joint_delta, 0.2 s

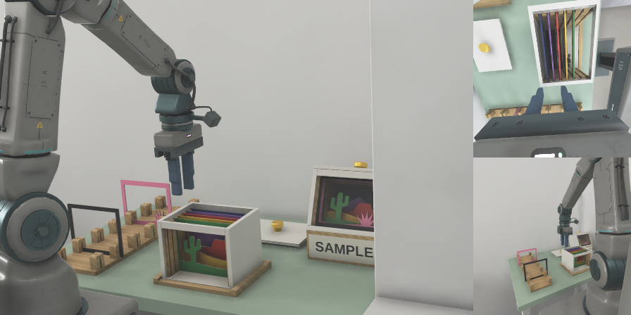R joints 22 7 13 122 -2 51 82, 432 -65 1030, 0 0 -100, -100 1 0, 35. Torso joints 520. Base. Camera -742 -831 1420, 85 46 -23, 46 -88 -7

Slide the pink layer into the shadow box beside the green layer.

R494542572457474505591500 T501 B500500500
